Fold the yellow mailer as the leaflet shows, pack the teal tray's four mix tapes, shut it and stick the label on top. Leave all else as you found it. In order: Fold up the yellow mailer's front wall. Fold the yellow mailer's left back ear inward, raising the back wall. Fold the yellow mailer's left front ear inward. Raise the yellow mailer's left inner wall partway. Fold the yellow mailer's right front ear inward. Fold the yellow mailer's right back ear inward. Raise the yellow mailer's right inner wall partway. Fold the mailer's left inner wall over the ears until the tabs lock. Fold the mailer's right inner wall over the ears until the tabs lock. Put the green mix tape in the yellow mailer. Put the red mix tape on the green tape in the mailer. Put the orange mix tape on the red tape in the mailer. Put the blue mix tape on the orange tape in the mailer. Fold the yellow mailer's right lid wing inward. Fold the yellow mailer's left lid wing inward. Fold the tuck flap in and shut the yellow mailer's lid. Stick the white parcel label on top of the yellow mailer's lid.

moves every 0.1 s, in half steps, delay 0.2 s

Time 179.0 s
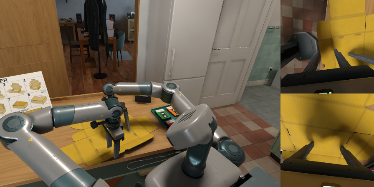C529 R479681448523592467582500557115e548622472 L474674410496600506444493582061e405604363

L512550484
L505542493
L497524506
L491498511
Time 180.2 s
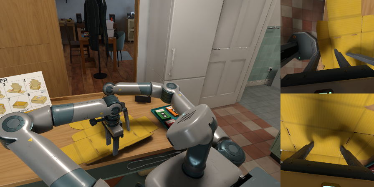C529 R479681448523592468582500557115e548622472 L473671412496600506444493582061e405603362

L461470552530502466500
L461480552533502459500
L461488552531502460500e448574414
L460500550528500466500
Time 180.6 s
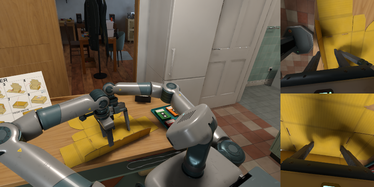C529 R479681448523592467582500557115e548622472 L467665421511598517443493582061e399608354

L462510547523500473500
L467522543518500481500
L473526536511500488500
L481522525
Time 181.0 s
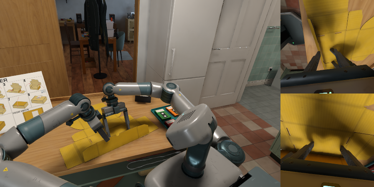C529 R479681448523592467582500557115e549622472 L461665428531590530442493581061e392619342

L493510511
L510482487
L525454462499500504500
L532428439491496511500
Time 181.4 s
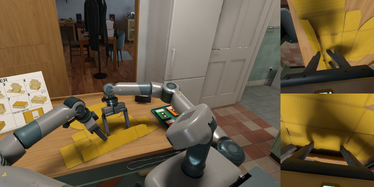C529 R479681448523592467582500557115e549622472 L459668432534588533442493581060e390624340

R505522493 L522420426484488514500
R505520495502500498500 L479438420471472512500e513432478
R504516497500500500500 L431464422463456507500e505454459
R504514497507500505500 L393490438460440501500e498478452
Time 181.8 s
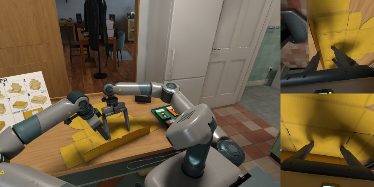C529 R479681448523592467582500557115e549622472 L462658422528591529439493579060e391617339

R504512497513500510500 L382506459462430499506e497492464
R502510498522500517500 L391520501466420499500e501494494
R502510498529500522500 L404528535470414500505
R502510498533500524500e540466509 L416532564474410503500
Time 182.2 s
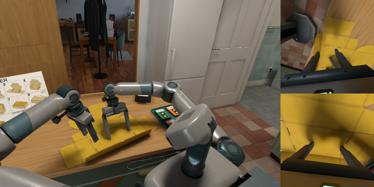C529 R479681447520594472582500557115e550621472 L446656413520597517417507555066e391612332

R502510498534500526500e537464507 L419534575476410505503
R502510500533500524500 L426540579478408505500
R502508500531500524500 L430546582480408505503
R502508500529500522500 L447562586484408504500
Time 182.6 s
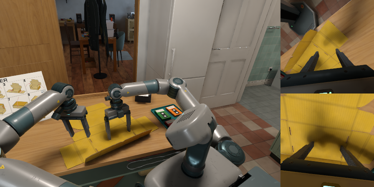C529 R479681447506599491582500557116e557615474 L432661423513599510401512506074e393610337

R502508500527500519500 L461574586488414504503
R502510500522498515500 L479580569492432503500
R502514500516498512500 L488578548496454503500
R502518500509498509500 L498560527
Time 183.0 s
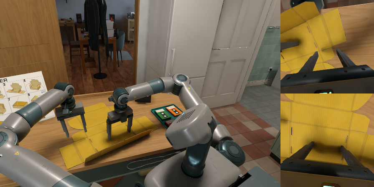C529 R479681447494599508583500556116e561610474 L423671437508600505410509456080e396611350

R502522500504498503500 L502540514
L508520511
L512510511
L516504512
